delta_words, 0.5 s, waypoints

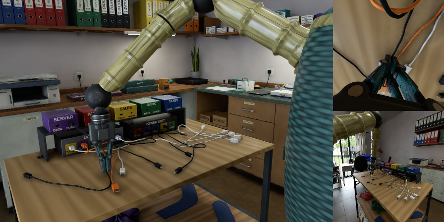R -213 364 786, 6 99 -15, 94 0 33, 3. Base. Camera 398, -1 23 97, 100 2 0

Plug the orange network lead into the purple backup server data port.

R right 30 up 73 near 106 tipnear 4 cw 4 tipright 1 close 3
